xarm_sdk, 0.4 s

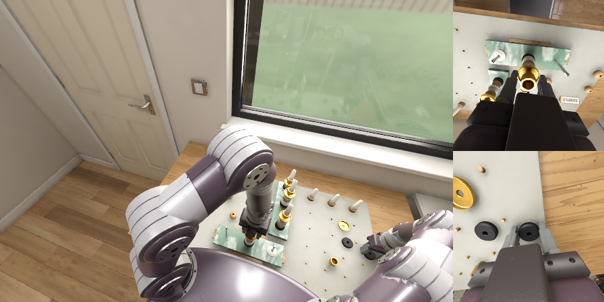R 416 -490 23, 0 0 -100, -2 -100 0, 43. L 280 13 186, 0 0 -100, 7 100 0, 44. Base. Camera 17 23 902, 64 22 -74, 32 -95 0
right.set_servo_cartesian([416.0, -489.9, 23.1, -179.8, 0.3, -1.1])
right.set_gripper_position(386)
left.set_servo_cartesian([280.3, 12.7, 185.7, 179.8, -0.2, 175.8])
left.set_gripper_position(396)
base.move(0.0, 0.0, 0.0)

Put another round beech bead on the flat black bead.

right.set_servo_cartesian([413.4, -471.1, 54.1, -179.7, 0.3, 0.1])
right.set_gripper_position(297)
left.set_servo_cartesian([284.9, 26.7, 217.0, 179.7, -0.3, 183.3])
